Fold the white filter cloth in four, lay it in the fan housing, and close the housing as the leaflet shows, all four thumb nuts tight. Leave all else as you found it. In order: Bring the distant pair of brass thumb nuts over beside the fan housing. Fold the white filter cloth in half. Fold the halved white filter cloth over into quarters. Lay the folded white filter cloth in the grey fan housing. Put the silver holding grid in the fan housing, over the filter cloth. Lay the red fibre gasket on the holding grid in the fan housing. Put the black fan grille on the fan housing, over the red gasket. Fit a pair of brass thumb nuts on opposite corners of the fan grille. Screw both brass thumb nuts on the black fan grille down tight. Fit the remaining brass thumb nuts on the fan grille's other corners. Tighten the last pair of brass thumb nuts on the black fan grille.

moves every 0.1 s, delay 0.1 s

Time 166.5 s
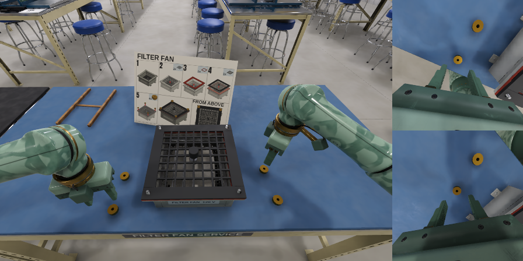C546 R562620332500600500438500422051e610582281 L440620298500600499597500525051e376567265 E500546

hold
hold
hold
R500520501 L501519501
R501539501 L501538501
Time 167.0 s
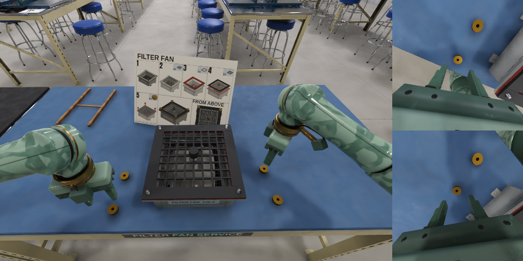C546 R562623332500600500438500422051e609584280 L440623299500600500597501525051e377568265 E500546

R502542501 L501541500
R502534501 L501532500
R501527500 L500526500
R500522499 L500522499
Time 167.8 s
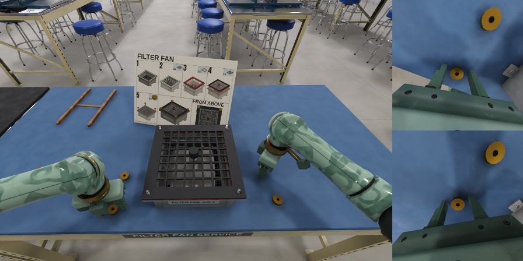C546 R563642332500600500438500422051e604595274 L440641299499600500597501525051e379577262 E500546

R500500500500499500460 L500499500500500499460
R500500500500499500460 L500500499500500500460
R500500499500500500490 L501500499500500500490
R500500499500500500490 L501500499500500500490
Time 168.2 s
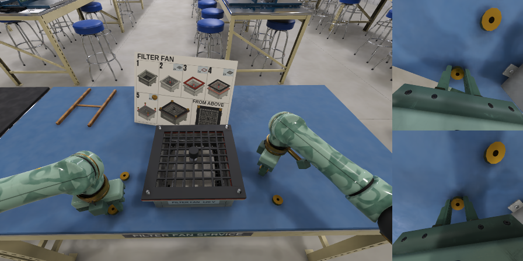C546 R563642333500600500438500421027e604595274 L440641299500600499597500525029e379577262 E500546

R500500499500500500490 L500499500500500500490
hold
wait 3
R499476500500497500500 L501480500500498500500
R498453501500495500500 L502460500500495500500
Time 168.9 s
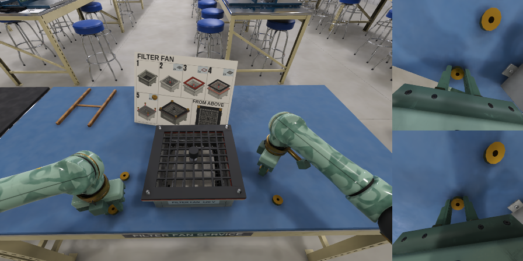C546 R563639332500600500439500421027e605593275 L440638299500600499597500526029e379575262 E500546

R496442504500493500500 L503451500500494500500
R493445506500493500500 L506454499500494501500
R486452512500493500500 L511457500500494501500
R479460518500493500500 L517461500500494500500
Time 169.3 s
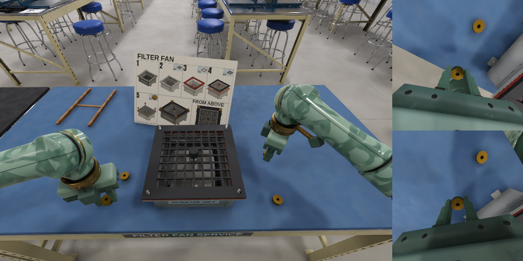C546 R559617335500600500447500415027e607580285 L443619299500600500594500535029e378567268 E500546

R470468525500493500500 L524466500500494500500
R463473529500493500500 L530470500500494500500
R460478532500493500500e454486530 L535473500500494500500
R458479534501493500500 L539475500500494500500
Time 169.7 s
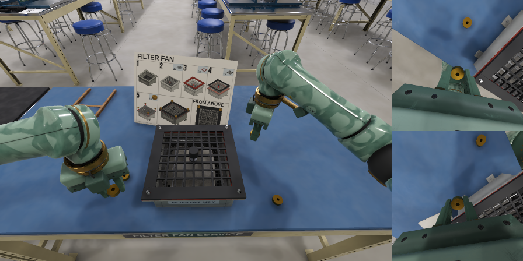C546 R545605347500600499457499410027e592571298 L456606299500600500590500543029e386560282 E500546

R458480535502493500500 L542477500500494500500e536485537
R460481533502494500500 L540479500500495499500e535482531
R474488520501496500500 L525487499500497499500e521485518
R490495506 L509495499
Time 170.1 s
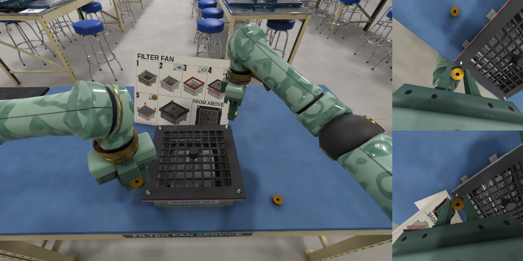C546 R530598360501600499464499407027e571565305 L471598299500600500587500549029e400553294 E500546

hold
L500499500500500500500
L500500500
hold
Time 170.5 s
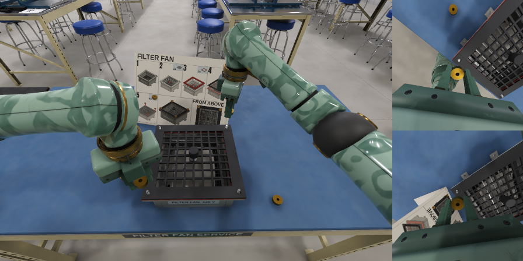C546 R529598360500600500465500406027e571565305 L471598299500600500587500549029e400553295 E500546

hold
hold
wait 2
R500511500 L500512501
R501523500 L500523503
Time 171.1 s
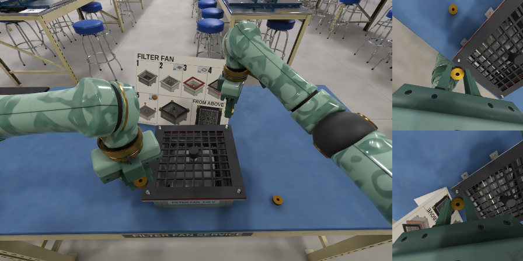C546 R529600360500600500465500407027e571566305 L471600299500600500587500549029e400554295 E500546

R501527501 L500526504
R500523501 L500523503
R499517500 L500517501e500518495
R500512499 L500512500
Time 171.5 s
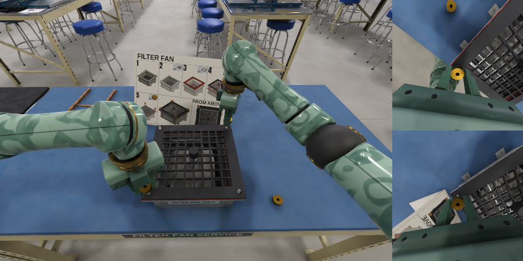C546 R530610360500600499464500407027e570572303 L471610301500600500587500549029e400562293 E500546

R500509499 L501509500
R500508499500504500500 L501508500500504500500
R501504499500522501500 L501505499500523500500
R501502499500542501500 L501504499500544500500
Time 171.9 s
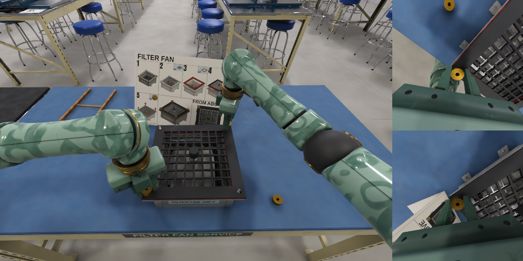C546 R530613360500600500453500412027e570574303 L471613301500600500593500537028e400566292 E500546

R501502499500553500500 L502502500500556500500e504518496
R502502500500556500500 L502502500499559500500
R502502501500557500500 L502502501499559500500
R502502502500556500500 L501502502500558500500e505518495
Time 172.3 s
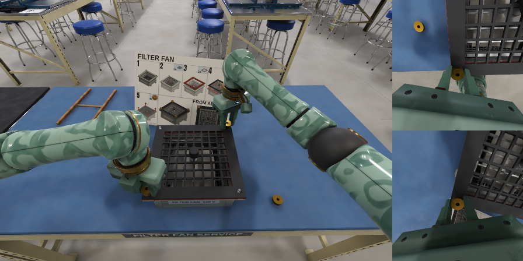C546 R530613361500600500404500471027e572572304 L471613301500600500590500457027e402571291 E500546

R502502502500556500500 L501502502500559500500
R501502501500556500500e501499500 L500502502500559500500e505520493
R501502501500556500500 L499502501500559500500
R501502500500556500500 L499501501500559500500e501511495
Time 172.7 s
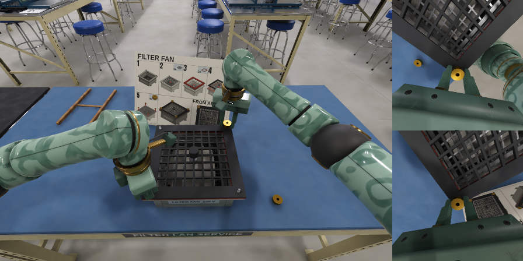C546 R529613361500600500413500549027e572571304 L471613301500600500527500404027e403579288 E500546

R501502499500557500500 L499501500500559500500e500504498
R502502498500557500500 L499501500500559500500e498500500
R503502498500556500500 L500501500500559500500e499500500
R503502497500556500500 L501501500500558500500e501502499
